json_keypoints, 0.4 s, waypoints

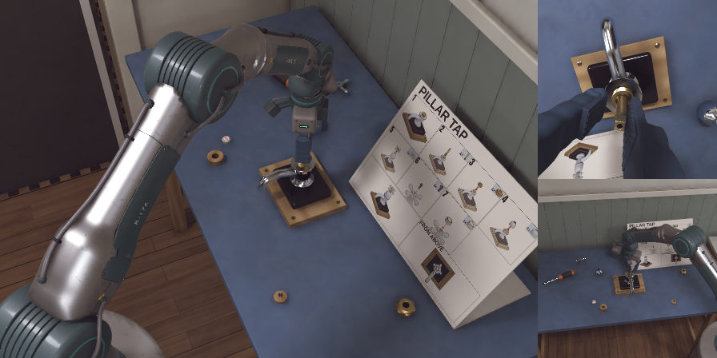R 697 143 963, 0 0 -100, 77 63 0, 24. Base. Camera -28 -489 2000, 45 46 -77, 71 -70 -1
{"arm": {"points": [696.9, 143.4, 1082.6, 679.8, 129.5, 962.6, 713.7, 157.2, 962.6]}, "base": [0.0, 0.0, 0.000]}

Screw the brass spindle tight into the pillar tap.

{"arm": {"points": [689.6, 148.3, 1082.3, 689.7, 125.8, 962.5, 689.6, 169.5, 962.2]}}
